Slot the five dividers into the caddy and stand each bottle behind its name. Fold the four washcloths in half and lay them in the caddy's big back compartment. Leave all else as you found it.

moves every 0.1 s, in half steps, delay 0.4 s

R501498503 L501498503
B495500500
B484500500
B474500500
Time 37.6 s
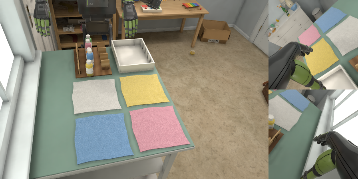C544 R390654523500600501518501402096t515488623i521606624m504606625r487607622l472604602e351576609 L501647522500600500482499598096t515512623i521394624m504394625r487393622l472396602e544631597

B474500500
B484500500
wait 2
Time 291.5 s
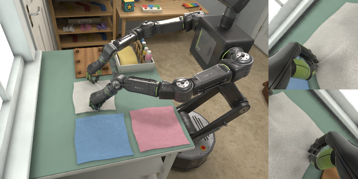C544 R458715484498600499409498459000t516542622i522557625m506556624r490543556l478542551e535658549 L470715434498600500600502507000t517457622i523442625m505446624r490457556l478458551e567654413

R502492501 L502490501
R504492501 L504490501
R504490499m499489495 L504488501
R502486501t502523490 L504486501
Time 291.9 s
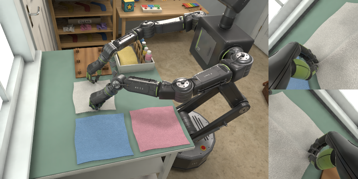C544 R458715484499600500409498459000t516542623i523557625m506556624r490543556l478542551e535658549 L470715434499600500600501507000t517457622i523442625m505446624r490457556l478458551e567654413

R502482501 L502482501
R504482501t502524489 L502482501
R504482501m500489495 L504482501
R502480501 L504480499
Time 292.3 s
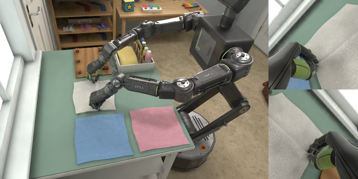C544 R458713484498600500409498459000t517541623i525556625m505555624r490543556l478542551e535658550 L470713434499600500600501507000t517457622i523442625m505446624r490457556l478458551e567653412

R503480499 L503480499
R504480499i496486494 L502480501
R504482501 L504482501
R502484501 L504482501
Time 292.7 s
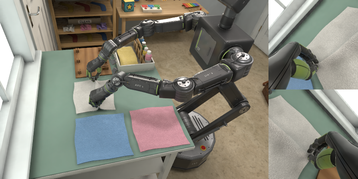C544 R458710485498600500409498459000t517542623i525556625m505554624r490543556l478542551e534656550 L470710434499600500600502507000t517457622i523442625m505446624r490457556l478458551e567652412

R502486501i497485494 L502486501
R504488499 L502490501
hold
R502496501
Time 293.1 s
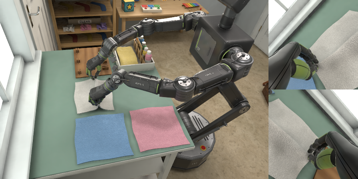C544 R458706484498600500409498459000t516542623i524557625m505554624r490543556l478542551e534655551 L470706434498600500600502507000t517457622i523442625m505446624r490457556l478458551e567650411

hold
hold
hold
L504496501
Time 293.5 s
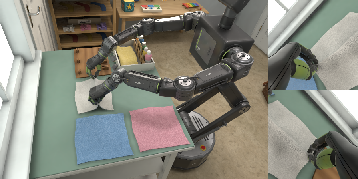C544 R458705484498600500409498459000t517542623i524556625m505554624r490543556l478542551e534654551 L470705434499600500600501507000t517457622i523442625m505446624r490457556l478458551e567649411

R504494501 L504492501
R504490501 L504488501
R504480501e498486499 L504480501e497486503
R504472501 L504474501
R504466501 L504466499
R504464501 L504464499
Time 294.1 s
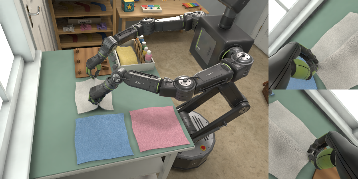C544 R458705484498600500409498459000t517542623i524556625m505554624r490543556l478542551e534654551 L470704434498600500600502507000t517457622i523442625m505446624r490457556l478458551e567649410

R504462501 L504462501
R504462501 L506462502
R504462501 L506460502
R506460502 L504462499
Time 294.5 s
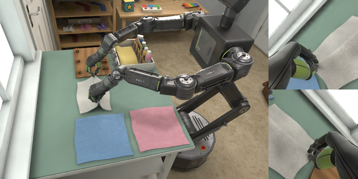C544 R458700484498600500409498459000t517542623i524556625m505554624r490543556l478542551e533651552 L470700434498600500600502507000t517457622i523442625m505446624r490457556l478458551e567646410

R508462503 L506462500
R508462503 L508460501
R512460502 L513462505
R516460504 L517462506
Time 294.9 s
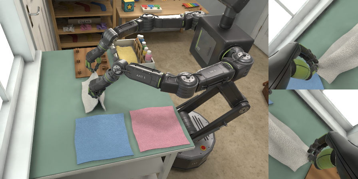C544 R458692484498600500409498459000t517542623i524556625m505554624r490543556l478542551e533647552 L470692435498600500600502507000t517457622i523442625m505446624r490457556l478458551e567642409

R519460505 L519460505e505476491
R521460506e500478513 L522460504
R524460505 L522460504
R523460506 L523462508
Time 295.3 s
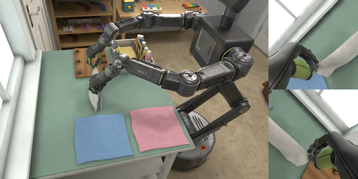C544 R460684485498600500409498459000t517542623i524556625m505554624r490543556l478542551e533644554 L471684435498600500600502507000t517457622i523442625m505446624r490457556l478458551e568639408

R525466507 L525464507
R528468506 L529468508
R535474509 L537474509
R543480511 L543482511
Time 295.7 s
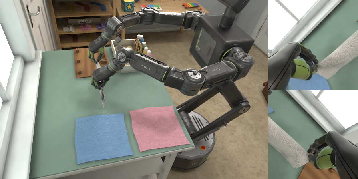C544 R464676486498600500409498459000t517542623i524556625m505554624r490543556l478542551e533640557 L475676436498600499600502507000t517457622i523442625m505446624r490457556l478458551e570634404

R549486512 L548488513
R553490513 L551490512
R553492513 L551490512
R552492515e508494531 L553492513e522492476
